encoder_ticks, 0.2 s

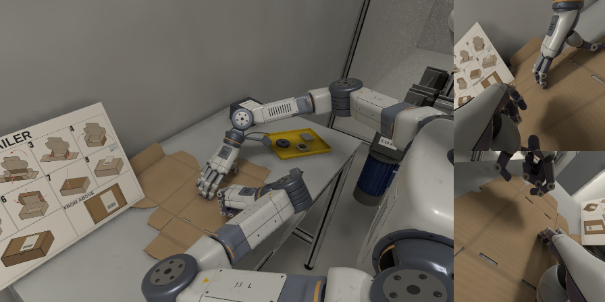R joints 77 45 -97 82 119 -53 -70, 555 -173 -2, 3 1 -100, -1 100 1, 96, tips 15 -37 106, 21 130 107, 4 131 107, -12 131 104, -31 124 84. L joints 62 12 -92 118 12 -107 96, 447 -51 42, 23 0 -97, -97 -3 -23, 28, tips 16 -17 106, 16 -77 108, 6 -44 74, -10 -40 66, -21 -39 60. Torso joints 690. Base. Camera 171 491 675, 41 -71 -57, -84 -54 7
2929,2565,949,2982,3404,1440,1253,96,15,-37,106,21,130,107,4,131,107,-12,131,104,-31,124,84,2754,2179,1004,3385,2184,835,3145,28,16,-17,106,16,-77,108,6,-44,74,-10,-40,66,-21,-39,60,690,0,0,2048

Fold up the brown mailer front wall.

2936,2540,917,2967,3366,1431,1284,96,16,-35,107,21,130,107,5,113,117,-12,131,104,-31,126,83,2730,2151,1012,3388,2205,804,3148,28,16,-17,107,16,-77,108,6,-44,75,-10,-40,66,-21,-39,60,689,0,0,2048
